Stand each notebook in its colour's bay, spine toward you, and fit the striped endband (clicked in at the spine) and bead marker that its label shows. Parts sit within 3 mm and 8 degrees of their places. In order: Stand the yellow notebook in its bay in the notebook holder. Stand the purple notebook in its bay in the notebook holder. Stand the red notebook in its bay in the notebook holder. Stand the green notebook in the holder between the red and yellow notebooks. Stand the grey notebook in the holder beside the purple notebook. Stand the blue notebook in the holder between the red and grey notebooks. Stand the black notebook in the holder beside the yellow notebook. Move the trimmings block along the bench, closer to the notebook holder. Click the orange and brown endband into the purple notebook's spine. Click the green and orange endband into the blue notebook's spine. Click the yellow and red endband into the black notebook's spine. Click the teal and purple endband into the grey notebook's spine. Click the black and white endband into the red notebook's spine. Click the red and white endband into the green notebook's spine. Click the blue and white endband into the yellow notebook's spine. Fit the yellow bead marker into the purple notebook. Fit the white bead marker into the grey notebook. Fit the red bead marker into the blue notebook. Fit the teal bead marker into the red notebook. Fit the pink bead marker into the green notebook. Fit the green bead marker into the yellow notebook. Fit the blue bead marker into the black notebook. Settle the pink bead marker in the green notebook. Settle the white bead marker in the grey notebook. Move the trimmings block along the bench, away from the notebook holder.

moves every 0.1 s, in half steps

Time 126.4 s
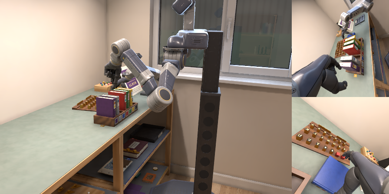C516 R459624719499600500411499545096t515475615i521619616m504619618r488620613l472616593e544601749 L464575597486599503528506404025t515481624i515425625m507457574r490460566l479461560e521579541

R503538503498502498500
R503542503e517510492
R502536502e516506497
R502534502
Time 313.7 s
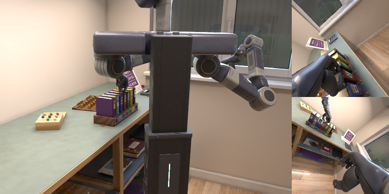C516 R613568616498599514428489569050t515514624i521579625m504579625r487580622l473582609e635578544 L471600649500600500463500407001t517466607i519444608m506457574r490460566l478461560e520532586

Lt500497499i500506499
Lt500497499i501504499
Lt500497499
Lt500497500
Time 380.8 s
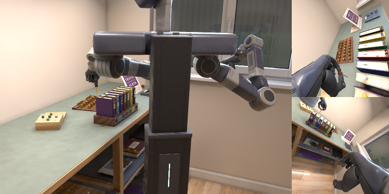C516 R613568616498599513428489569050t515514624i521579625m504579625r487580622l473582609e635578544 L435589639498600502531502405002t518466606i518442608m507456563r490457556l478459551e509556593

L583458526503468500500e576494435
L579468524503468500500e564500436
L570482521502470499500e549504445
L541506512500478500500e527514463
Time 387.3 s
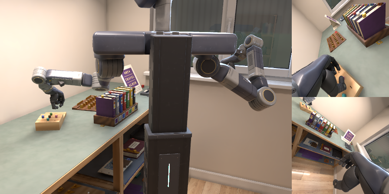C516 R613568616498599514428489569050t515514624i521579625m504579625r487580622l473582609e635578544 L383615606501600500470501405009t518470606i518436608m507457574r490460566l478461559e443573597

L421532453498528501500e408502456
L453538470501520502500
L483540487501512502500
L499526498
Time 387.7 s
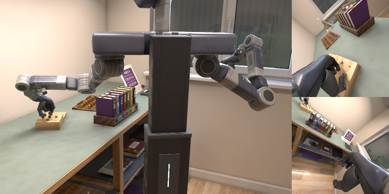C516 R612568616498599514428489569050t515514624i521579625m504579625r487580622l473582609e635578544 L372623599500600500455500411009t518470606i518436608m507457574r490460566l478461559e430575590

hold
L502500499
hold
hold
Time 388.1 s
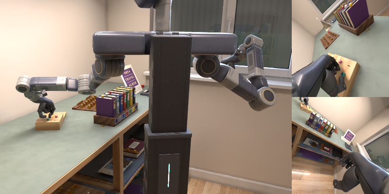C516 R612568616498599514428489569050t515514624i521579625m504579625r487580622l473582609e635578544 L372624599500600500455500411009t518470606i518436608m507457574r490460566l478461559e430576589

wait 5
L502498499
hold
hold
hold
L500510497
L502518499
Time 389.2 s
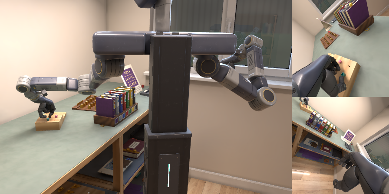C516 R612568616498599514428489569050t515514624i521579625m504579625r487580622l473582609e635578544 L372625599500600500455500411009t518470606i518436608m507457574r490460566l478461559e430576589

L500520500
L499516498
L500512497
L500506497
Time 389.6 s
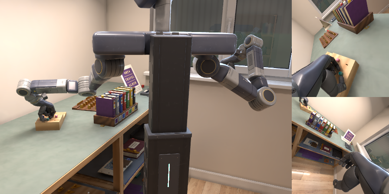C516 R612568616498599514428489569050t515514624i521579625m504579625r487580622l473582609e635578544 L372629599500600500455500411009t518470606i518436608m507457574r490460566l478461559e431578588

hold
hold
Lt500496500i501504500
Lt500495500i501505500
L500500500i501505500
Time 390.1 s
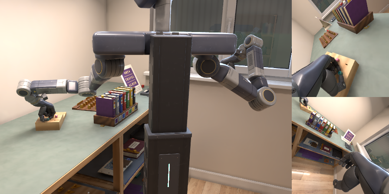C516 R612568616498599514428489569050t515514624i521579625m504579625r487580622l473582609e635578544 L372629599500600500455500411003t518467606i518440608m507457574r490460566l478461559e431578588

Li500505500
Lt500502500i500501499
Lt500499499i500503498m500500499r500500499l501500499
L500500497t501496497i501505497m500500497r500500497l501500497
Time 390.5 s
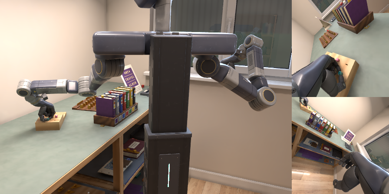C516 R612568616498599514428489569050t515514624i521579625m504579625r487580622l473582609e635578544 L372629600500600500455500411003t518467606i518441608m507457573r490460565l479461559e431578588

Lt501495497
Lt501494498i501506498m500500497r500500497
Lm500500497r500500497l501500498
Lt500494498m500500497l501500498
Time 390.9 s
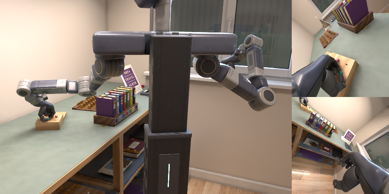C516 R612568616498599514428489569050t515514624i521579625m504579625r487580622l473582609e635578544 L372629599500600500455500411002t518466606i518442608m507457569r490460561l479461556e431578588

Li501506497m500500497r500500497l500500498
Lm500500497l500500498
Lm500500497r500499497l500500498
L500496497
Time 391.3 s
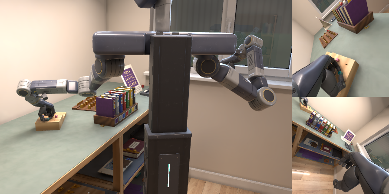C516 R612568616498599514428489569050t515514624i521579625m504579625r487580622l473582609e635578544 L372629599500600500455500411002t518466606i518442608m507457566r490459558l479460553e431578588

L500492497m500500497r500499498l500499498
L500486500
L500478500
L500462497500498500500m500498499r500499499l500499499
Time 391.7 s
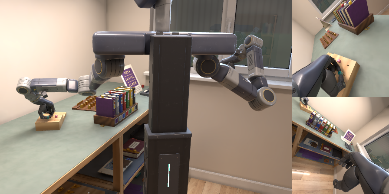C516 R612568616498599514428489569050t515514624i521579625m504579625r487580622l473582609e635578544 L372625599500600500455500411002t518466606i518442608m507457563r490459557l478460552e431577589

L500444497500494500500e499474516
L502424499502490499500e498462521
L502408499502488499500r499499499l500499500e498444528
L508400504500484500500e508416541
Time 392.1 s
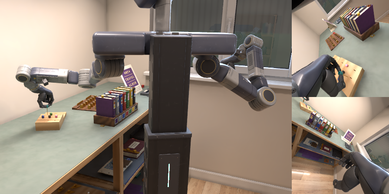C516 R612568616498599514428489569050t515514624i521579625m504579625r487580622l473582609e635578544 L373608600500600501462501407003t518466606i518442608m507455563r490458556l478458551e430569593

L520400510500482500500e521404546
L535408521500480500500e543410545
L550420531500476500500e565408544
L565438542500474500500e591406543
